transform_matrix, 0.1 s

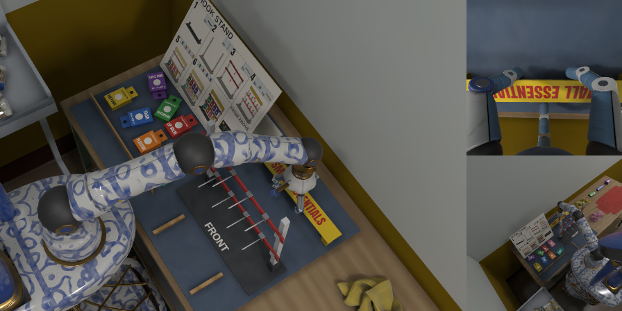R 650 -168 42, 0 0 -100, 46 89 0, 79, tips 0 -48 147, 41 24 146, -41 24 147. Base. Camera 10 -685 1674, 30 38 -87, 84 -54 5
matrix: -0.885 0.465 0.002 0.650 0.465 0.885 -0.003 -0.168 -0.003 -0.001 -1.000 0.042; gripper: 0.079; thumb: 0.000 -0.048 0.147; index: 0.041 0.024 0.146; middle: -0.041 0.024 0.147
base: 0.000 0.000 0.000

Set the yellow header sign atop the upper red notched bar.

matrix: -0.885 0.465 0.003 0.650 0.465 0.885 -0.003 -0.168 -0.004 -0.001 -1.000 0.042; gripper: 0.080; thumb: 0.000 -0.046 0.147; index: 0.040 0.023 0.146; middle: -0.040 0.023 0.147
